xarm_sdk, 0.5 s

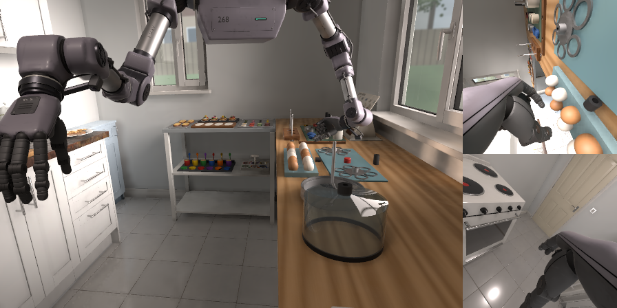R 592 -424 1120, 0 0 -100, 100 0 0, 96, tips 15 -12 123, 26 105 124, 5 106 125, -16 106 122, -40 102 103. L -183 387 967, -15 -84 -53, 99 -15 -5, 23, tips 15 -20 125, 23 -72 126, 5 -43 74, -11 -40 66, -27 -38 60. Base. Camera 1072 -193 1276, -95 13 -27, 15 99 -4
right.set_servo_cartesian([592.1, -424.2, 1119.6, 179.9, -0.1, 90.0])
right.set_gripper_position(850)
right.move_thumb(15.0, -12.0, 123.1)
right.move_index(25.9, 105.4, 124.4)
right.move_middle(5.0, 106.3, 125.3)
right.move_ring(-16.1, 106.2, 121.7)
right.move_little(-39.7, 102.0, 103.2)
left.set_servo_cartesian([-183.2, 387.5, 966.6, -174.9, 58.1, 86.0])
left.set_gripper_position(204)
left.move_thumb(15.1, -19.8, 124.7)
left.move_index(22.7, -72.3, 125.9)
left.move_middle(5.0, -43.4, 74.3)
left.move_ring(-11.3, -40.1, 66.2)
left.move_little(-27.1, -37.7, 59.7)
base.move(0.0, 0.0, 0.0)

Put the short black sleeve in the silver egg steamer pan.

right.set_servo_cartesian([592.1, -424.6, 1119.8, 180.0, 0.0, 90.0])
left.set_servo_cartesian([-183.2, 387.0, 966.4, -174.9, 58.1, 85.9])
left.set_gripper_position(202)
left.move_thumb(15.2, -19.9, 124.7)
left.move_index(22.4, -72.2, 126.1)
left.move_middle(5.0, -43.4, 75.1)
left.move_ring(-11.3, -40.1, 66.3)
left.move_little(-27.1, -37.7, 59.8)
base.move(2.8, 13.4, -2.8)
